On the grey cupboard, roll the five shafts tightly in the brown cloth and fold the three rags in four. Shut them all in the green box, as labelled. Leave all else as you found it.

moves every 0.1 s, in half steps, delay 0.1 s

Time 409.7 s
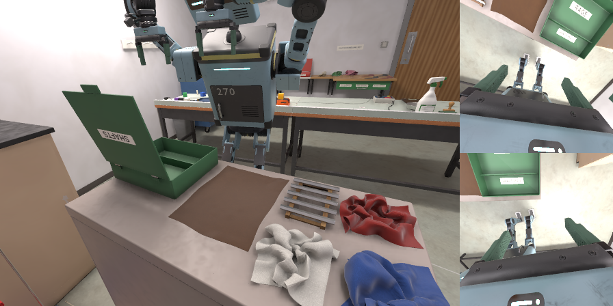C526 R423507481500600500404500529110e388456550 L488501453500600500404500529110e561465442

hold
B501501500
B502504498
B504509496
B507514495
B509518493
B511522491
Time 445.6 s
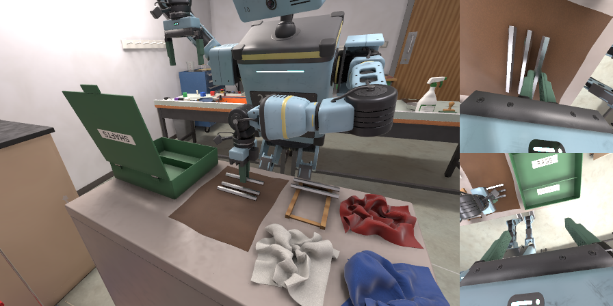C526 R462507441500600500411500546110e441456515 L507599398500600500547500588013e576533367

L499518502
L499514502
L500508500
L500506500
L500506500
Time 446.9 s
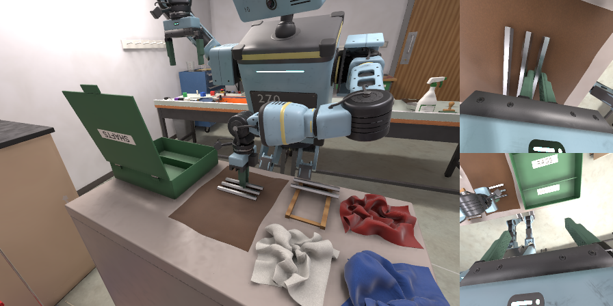C526 R462507441500600500411500546110e441456515 L507603398500600500547500588019e576535368

hold
L500490500
L503472499
L504460498
L504458498e502470494
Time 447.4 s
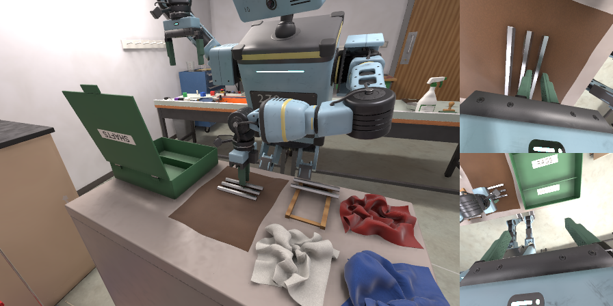C526 R462507441500600500411500546110e441456515 L507598398500600500547500588019e577533367

L521464492500502500507
L553474484
L577486480
L582494479
L582498479
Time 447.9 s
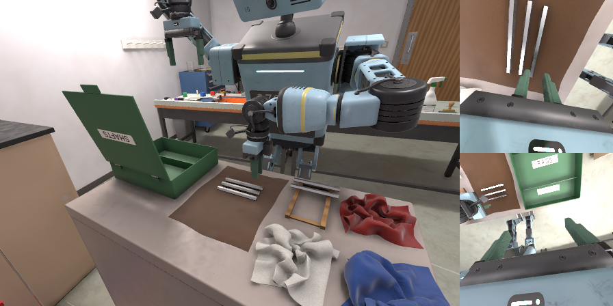C526 R463507441500600500411500546110e441456515 L522591394499600500548500588026e591528361

L581500480
L581500480e582488490
L582500479
L580500477
L582502479
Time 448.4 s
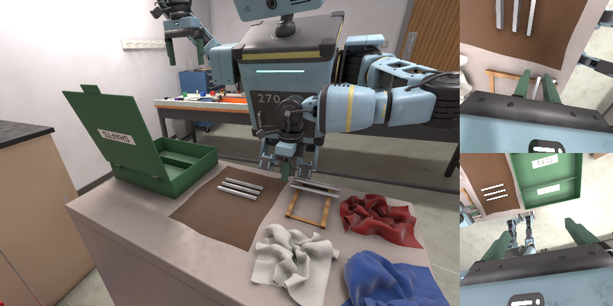C526 R462507441500600500411500546110e441456515 L542591389499600500548500588026e610526359

L569504480
L549508482
L534512484
L530514483
L523514486
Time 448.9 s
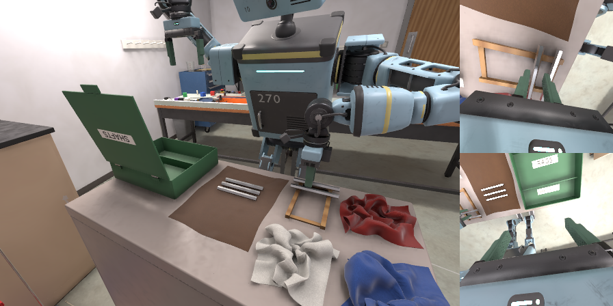C526 R462507441500600500411500546110e441456515 L558594383500600500548500588026e631526362

L511516493
L504518498
L501518498e498502499
L501516498
L501516498
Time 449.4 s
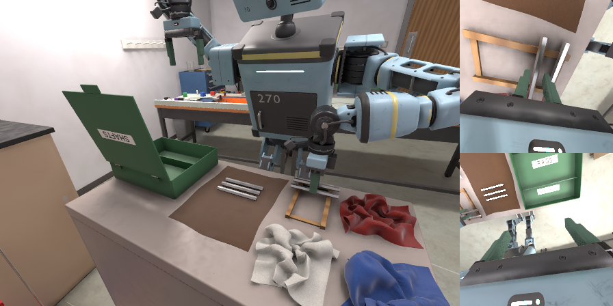C526 R462507441500600500411500546110e441456515 L560598382500600500548500588026e633528362

L502514501
hold
hold
L500500500500498500493
hold
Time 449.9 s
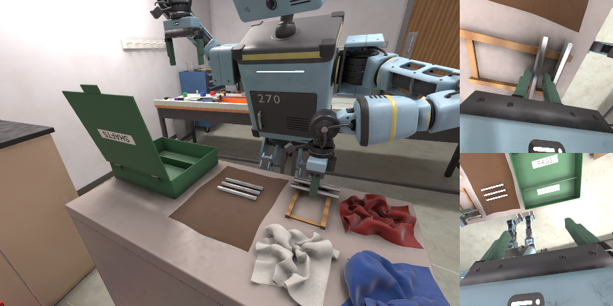C526 R462507441500600500411500546110e441456515 L560600382500600500547500588023e633529363

L500500500500500500495
hold
hold
L500500500500500500493
hold
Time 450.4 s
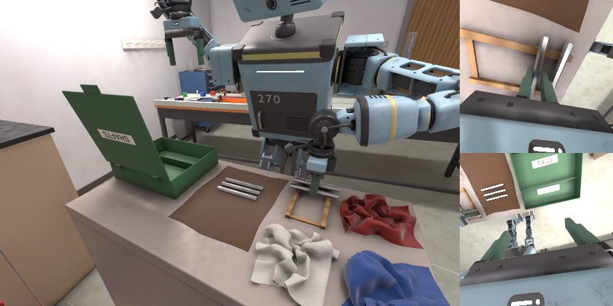C526 R462507441500600500411500546110e441456515 L560600382500600500547500588014e633529363

L500500500500500500495
hold
L500500500500500500495
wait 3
L498490499
L497480501
L497474501
L492474502
L465470504
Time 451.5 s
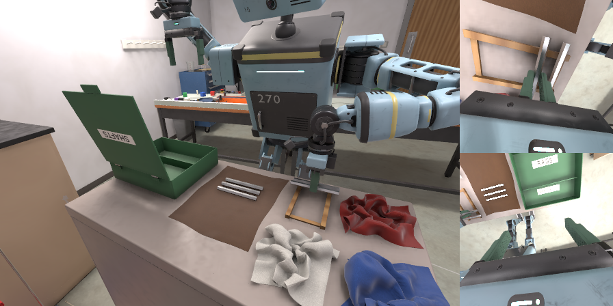C526 R462507441500600500411500546110e441456515 L560596382500600500547500588013e632526362

L433468505
L413478502
L405492501e403496489
L405498501e403498496
L406498502e406502502
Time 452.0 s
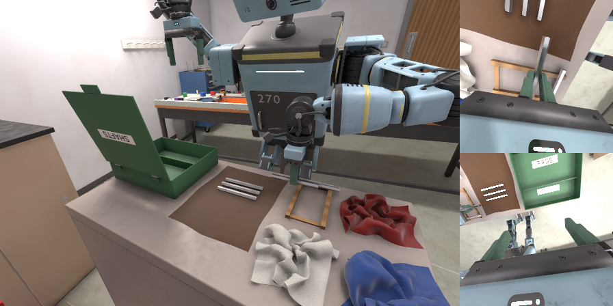C526 R462507441500600500411500546110e442456515 L542591383500600500547500588013e614525359

L405498501e410502507
L405498501
L405496501
L409500502
L431506504
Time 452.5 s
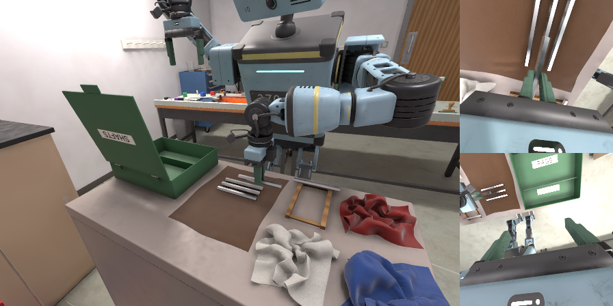C526 R462507441500600500411500546110e442456515 L515590383500600500547500588013e588526362

L452512508
L464514508
L467516507
L478518505
L491518504
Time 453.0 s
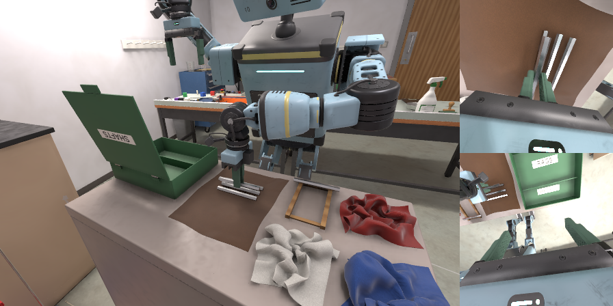C526 R462507441500600500411500546110e442456515 L501594385500600500547500588013e574530367

L499520502
L499518502
L499510502
hold
L500500500
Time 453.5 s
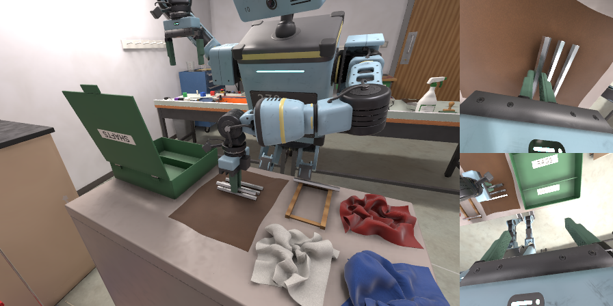C526 R462507441500600500411500546110e441456515 L500598385500600500547500588013e574532368

Le498492499
hold
hold
L500500500
L500502500
